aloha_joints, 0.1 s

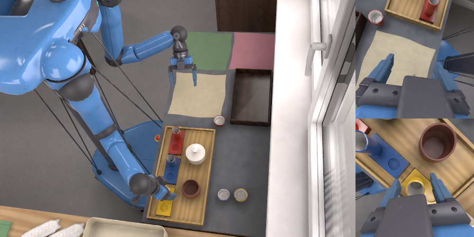R joints 48 -12 119 22 -109 -92, 314 -354 61, 23 28 -93, 77 -63 0, 70. L joints 11 -19 131 38 -110 -80, 319 131 125, 7 -57 -82, -99 -12 0, 94. Torso joints 641. Base. Camera 649 -856 1479, -20 50 -84, 98 16 -14
[0.188, -0.324, 2.290, 0.660, -1.928, -1.391, 1.00, 0.834, -0.218, 2.081, 0.390, -1.898, -1.600, 0.74, 0.641, 0.000, 0.000, 0.000]

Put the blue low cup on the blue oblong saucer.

[0.188, -0.324, 2.289, 0.660, -1.928, -1.390, 1.00, 0.815, -0.205, 2.152, 0.376, -1.960, -1.533, 0.74, 0.641, 0.000, 0.000, 0.000]
